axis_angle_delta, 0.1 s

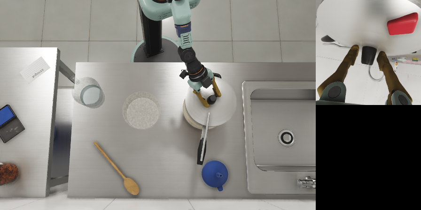R 537 14 210, 68 24 -69, -34 94 0, 46. Camera 671 -248 1220, -18 6 -98, 37 93 -1

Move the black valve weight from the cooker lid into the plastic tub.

position: 0.0 0.0 0.0; gripper: 0.6
